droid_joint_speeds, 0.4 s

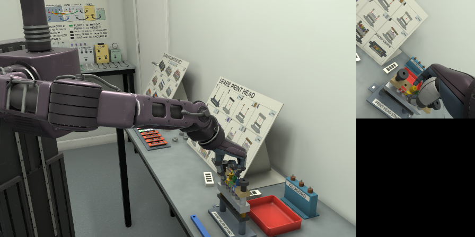R joints 96 18 -110 87 74 -37 35, 564 66 141, 3 3 -100, 71 71 4, 13, tips 12 21 104, 12 57 105, 6 37 60, -9 35 54, -18 33 49. Torso joints 719. Base. Camera 789 -679 559, -42 85 -33, 90 43 -3

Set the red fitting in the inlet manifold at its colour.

[0.09, 0.02, 0.06, 0.04, 0.12, -0.08, -0.05, 0.84, 0.000, 0.000, 0.000, 0.000, 0.000, 0.000, 0.000, -0.001, 0.005, 0.000, 0.000, 0.000, -0.001, 0.002, -0.001, 0.000, 0.000, 0.000, 0.000]
